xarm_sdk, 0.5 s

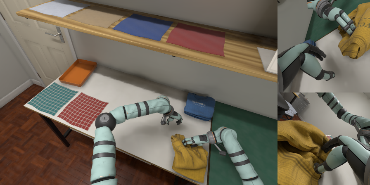R 536 -21 863, -14 38 -91, -31 86 41, 44, tips 13 13 103, 17 70 105, 4 70 105. L 613 95 904, 0 0 -100, -47 89 0, 46, tips 12 -10 104, 18 -68 105, 3 -68 105. Base. Camera 119 157 1641, 64 22 -74, 37 -93 5
right.set_servo_cartesian([536.0, -21.1, 862.8, 156.0, 0.2, -160.2])
right.set_gripper_position(465)
right.move_thumb(12.6, 12.9, 103.0)
right.move_index(17.5, 69.5, 105.4)
right.move_middle(3.7, 69.6, 105.0)
left.set_servo_cartesian([612.6, 94.5, 904.4, -180.0, 0.0, -152.3])
left.set_gripper_position(483)
left.move_thumb(12.4, -10.0, 104.3)
left.move_index(17.6, -68.4, 105.3)
left.move_middle(3.4, -68.3, 105.0)
base.move(0.0, 0.0, 0.0)

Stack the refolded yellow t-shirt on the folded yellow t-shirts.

right.set_servo_cartesian([539.9, -28.5, 854.7, 159.7, 0.1, -160.3])
right.set_gripper_position(0)
right.move_thumb(14.3, 37.3, 99.2)
right.move_index(17.5, 47.1, 101.4)
right.move_middle(3.7, 53.4, 103.1)
left.set_servo_cartesian([614.5, 92.9, 903.6, -180.1, -0.1, -152.3])
left.set_gripper_position(488)
left.move_thumb(12.5, -9.7, 104.3)
left.move_index(17.5, -68.8, 105.3)
left.move_middle(3.4, -68.9, 105.0)
base.move(0.1, 0.0, 0.0)
